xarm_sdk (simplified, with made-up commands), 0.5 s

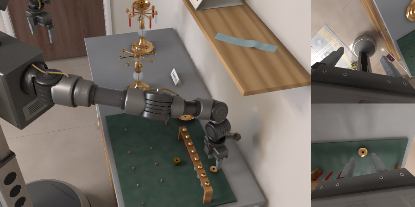R 401 -785 74, 6 -3 -100, -52 -86 0, 50. L 368 120 364, 0 0 -100, 0 -100 0, 110. Base. Camera -570 -1138 1312, 61 41 -68, 57 -82 1
right.set_servo_cartesian([401.3, -785.4, 74.0, 180.0, -3.7, -31.2])
right.set_gripper_position(387)
left.set_servo_cartesian([367.6, 120.0, 364.4, 180.0, 0.0, 0.1])
left.set_gripper_position(850)
base.move(0.0, 0.0, 0.0)

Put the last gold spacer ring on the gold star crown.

right.set_servo_cartesian([404.4, -786.2, 34.1, 180.0, -3.7, -31.2])
left.set_servo_cartesian([367.7, 120.0, 364.4, 180.0, 0.0, 0.1])
